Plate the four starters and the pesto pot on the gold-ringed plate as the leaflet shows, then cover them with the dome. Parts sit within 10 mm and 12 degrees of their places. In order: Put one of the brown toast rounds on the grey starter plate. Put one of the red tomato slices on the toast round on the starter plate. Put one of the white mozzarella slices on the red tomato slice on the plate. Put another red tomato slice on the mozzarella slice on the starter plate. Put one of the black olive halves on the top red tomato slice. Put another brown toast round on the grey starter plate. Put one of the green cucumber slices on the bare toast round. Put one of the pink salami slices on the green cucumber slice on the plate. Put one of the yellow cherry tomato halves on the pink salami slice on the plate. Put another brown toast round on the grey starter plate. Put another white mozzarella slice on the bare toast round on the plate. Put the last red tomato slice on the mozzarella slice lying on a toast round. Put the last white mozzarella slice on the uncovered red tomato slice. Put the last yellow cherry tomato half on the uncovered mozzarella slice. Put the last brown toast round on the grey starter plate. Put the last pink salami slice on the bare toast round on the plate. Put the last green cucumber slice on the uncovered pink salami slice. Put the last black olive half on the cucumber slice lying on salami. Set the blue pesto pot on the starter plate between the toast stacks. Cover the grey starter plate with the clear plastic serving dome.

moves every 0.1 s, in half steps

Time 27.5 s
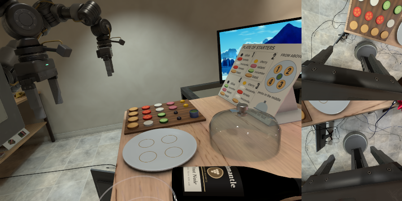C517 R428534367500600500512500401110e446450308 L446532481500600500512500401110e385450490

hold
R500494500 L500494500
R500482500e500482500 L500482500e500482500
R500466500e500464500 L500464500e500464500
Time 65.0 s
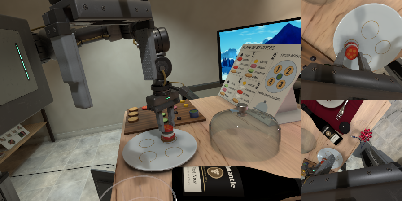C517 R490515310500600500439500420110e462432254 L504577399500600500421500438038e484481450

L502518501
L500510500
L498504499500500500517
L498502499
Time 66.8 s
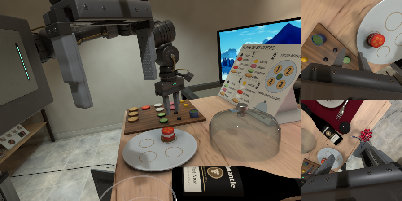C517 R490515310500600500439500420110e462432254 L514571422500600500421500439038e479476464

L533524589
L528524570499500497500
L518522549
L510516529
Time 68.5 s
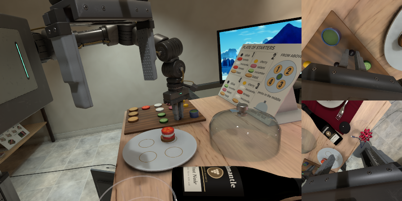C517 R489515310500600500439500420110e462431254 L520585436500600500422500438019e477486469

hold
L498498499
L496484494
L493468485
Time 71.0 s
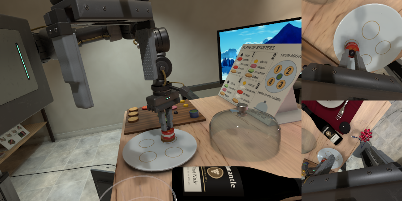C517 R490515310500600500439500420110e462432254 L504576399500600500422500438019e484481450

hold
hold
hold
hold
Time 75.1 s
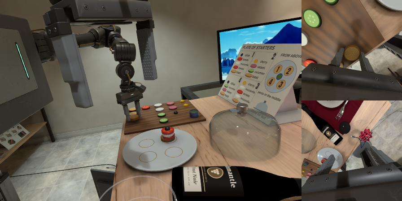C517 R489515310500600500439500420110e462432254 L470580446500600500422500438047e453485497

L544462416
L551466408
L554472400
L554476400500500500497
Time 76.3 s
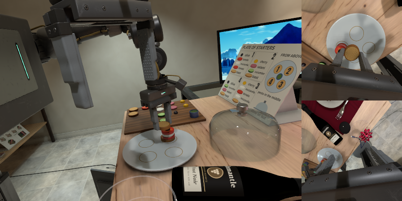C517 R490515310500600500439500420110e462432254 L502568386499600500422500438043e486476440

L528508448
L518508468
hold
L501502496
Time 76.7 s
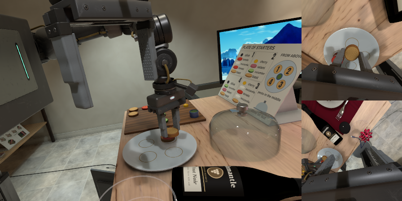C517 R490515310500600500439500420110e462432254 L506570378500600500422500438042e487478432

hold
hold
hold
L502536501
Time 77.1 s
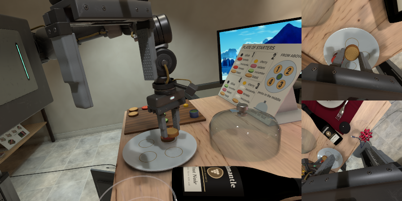C517 R490515310500600500439500420110e462432254 L506570378500600500422500438042e487478432

L502570501
L499576502
L502556501
L500536500e501518492
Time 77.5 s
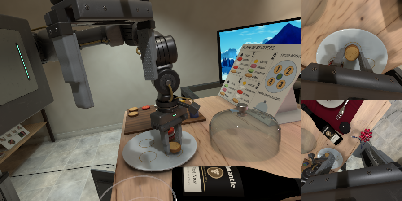C517 R490515310500600500439500420110e462432254 L507584379500600500422500438043e488487430

L498520499e500506494
L498508499e501502498
L500504500500500500518e500506500
hold
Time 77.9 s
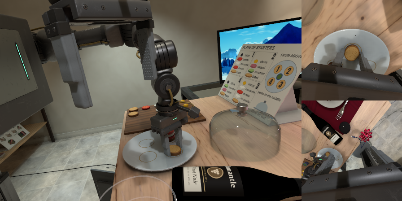C517 R489515310500600500439500420110e462432254 L506586378500600500422500438049e489489430

hold
hold
hold
hold
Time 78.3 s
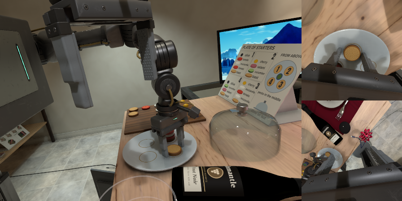C517 R490515310500600500439500420110e462432254 L506586379500600500422500438061e489489430

L499484502
L500464506
L499444521
L496436539501502498497
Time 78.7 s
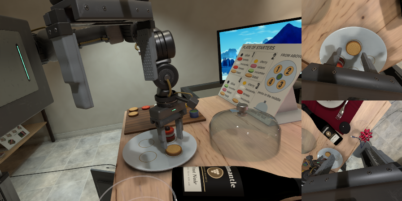C517 R490515310500600500439500420110e462432254 L506580380500600500422500438061e488484432

L493442566
L493454587e480458582
L495470600e476470589
L494486604e472480588
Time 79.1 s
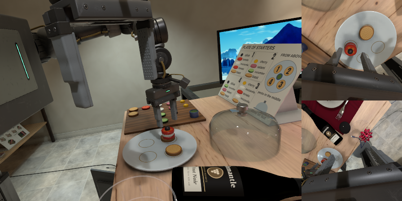C517 R490515310500600500439500420110e462432254 L505569399501600500421501438058e484476449

L491502605501500503500
L493508606
L493518606
L492526602
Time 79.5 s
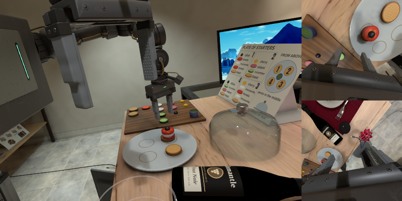C517 R490515310500600500439500420110e462432254 L504572421500600500421500438058e477477467

L493530589
L495530571
L497524548
L498518529
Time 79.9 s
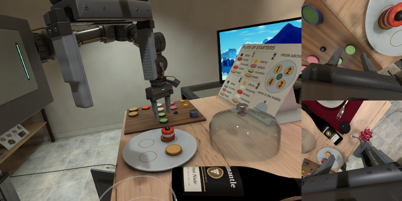C517 R490515310500600500439500420110e462432254 L503577434500600500421500438058e471481478

hold
L499504504
hold
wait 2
L500518500e503504497
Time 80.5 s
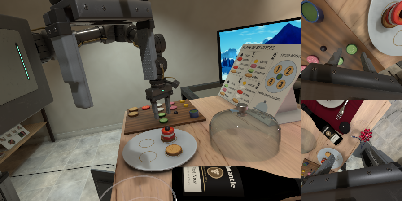C517 R490515310500600500439500420110e462432254 L502578435500600500421500438058e471482479

L500534500
L500534500
L502522501500500500476
hold
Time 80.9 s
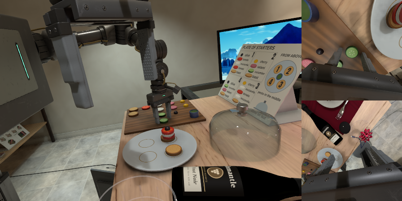C517 R490515310500600500439500420110e462432254 L503584435500600500421500438054e472485478

L498504499
hold
hold
hold
L501498498
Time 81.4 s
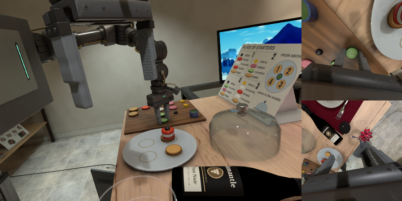C517 R490515310500600500439500420110e462432254 L502585435500600500421500438037e472485478

L500486494
L502472484
L502460465
L503454446
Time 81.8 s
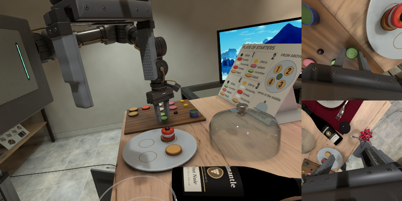C517 R490515310500600500439500420110e462432254 L503580432500600500421500438037e472482476

L504454425
L505458412500500500500e531472439
L506464408e531474433
L504468408e530476424
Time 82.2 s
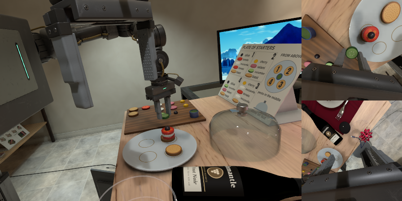C517 R490515310500600500439500420110e462432254 L504571415500600500421500438037e478477464

L506474404
L506480404
L505488400
L504494401
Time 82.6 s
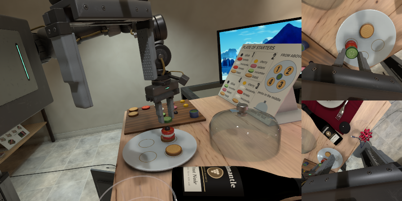C517 R490515310500600500439500420110e462432254 L505567395500600500421500438037e484475447

L505504412
L504512427
L503516452e508508450
L501514473
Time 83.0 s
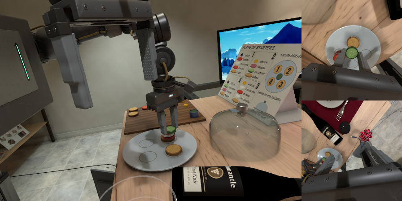C517 R490515310500600500439500420110e462432254 L506569380500600500421500438037e487477433

L500508487
hold
hold
hold
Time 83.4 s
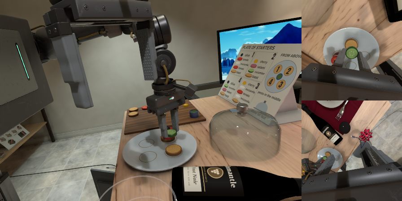C517 R490515310500600500439500420110e462432254 L506570378500600500421500438037e487477431

L503524499
L505548498
L504558500
L504550501
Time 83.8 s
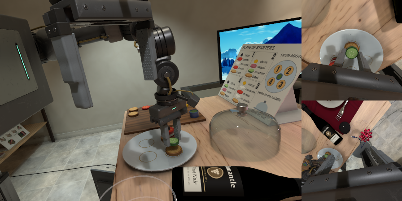C517 R490515310500600500439500420110e462432254 L507579378500600500421500438037e488483430

L500536500
L498520499
L498510499
L500504500500500500512
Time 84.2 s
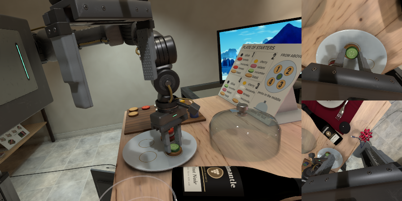C517 R489515310500600500439500420110e462432254 L507583378500600500421500438037e489487429

hold
hold
L499500502
hold
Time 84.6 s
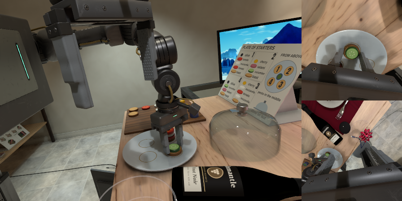C517 R490515310500600500439500420110e462432254 L507583378500600500421500438049e489487429

hold
L500500500
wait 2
L499484504
L500464511
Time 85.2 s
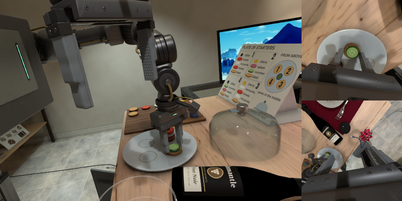C517 R490515310500600500439500420110e462432254 L507581378500600500421500438049e488486430

L504450529
L505446551500500500505e490456550
L508454577e485458569
L510466595e480468582
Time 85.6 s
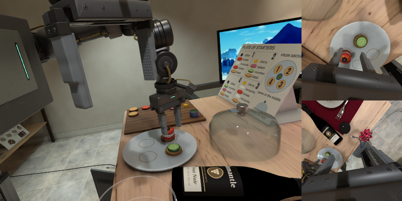C517 R490515310500600500439500420110e462432254 L508571390501600500421501438054e487478439

L511480604499500502500e476480589
L512488607e473486584
L510496606
L512500607
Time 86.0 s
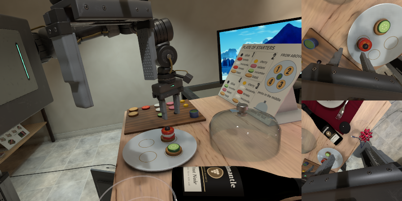C517 R490515310500600500439500420110e462432254 L510569410500600500421500438054e481475457

L512504607
L512508607
L512512607
L510514606e467502556
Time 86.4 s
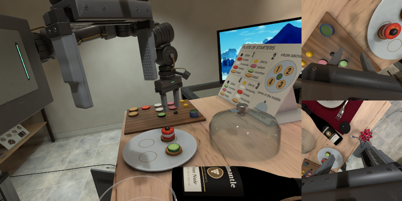C517 R490515310500600500439500420110e462432254 L513571434500600500421499438054e474477472

L511516604
L511516604
L511520604
L511522604
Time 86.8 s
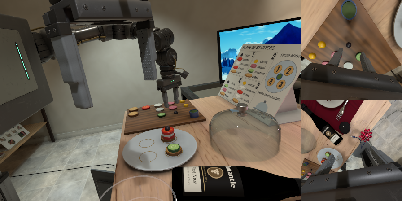C517 R490515310500600500439500420110e462432254 L515575456500600500421499438054e468478482

L509522591
L508518576
L506512553
L502508535
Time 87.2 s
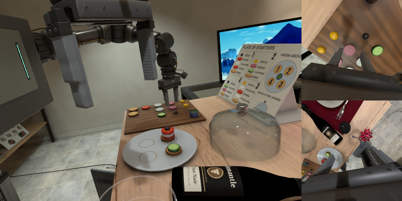C517 R490515310500600500439500420110e462432254 L517578470500600500421499438054e464482486

L500504517e495512507
hold
hold
hold
L501500498
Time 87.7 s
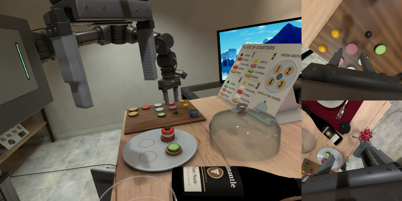C517 R490515310500600500439500420110e462432254 L517579472500600500421500438054e464483487

hold
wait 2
L501500498
hold
hold
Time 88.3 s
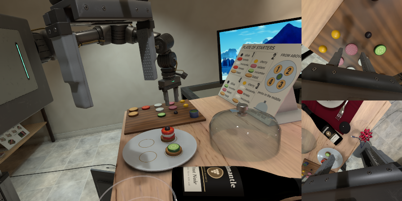C517 R490515310500600500439500420110e462432254 L517579471500600500421500438054e464483487

hold
L500516500500500500497
L499532502
L499534502
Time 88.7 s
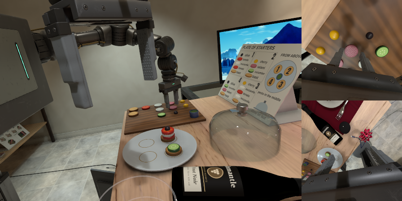C517 R489515310500600500439500420110e462432254 L517582471500600500421500438051e464485487

L502520501501500498497
L501510498
L498504499500500500497
hold
